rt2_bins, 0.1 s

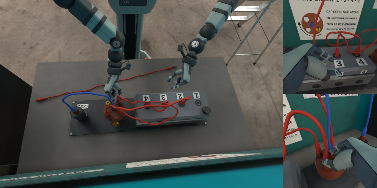R 625 -95 160, 63 44 -64, 57 -82 -1, 1, tips 11 33 104, 13 54 105, 6 38 52, -9 37 47. L 568 154 183, 20 -74 -65, -96 -26 0, 14, tips 13 -20 104, 13 -58 105, 5 -36 62, -9 -33 55. Base. Camera 869 -65 829, -37 10 -92, 9 99 7

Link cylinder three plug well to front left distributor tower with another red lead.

0 128 128 128 128 128 128 255 125 119 132 126 136 132 128 128 128 128 128 128 128 128 128 128 128 128 209 128 128 128 128 128 128 128 128 128 128 128 128 128 128 128
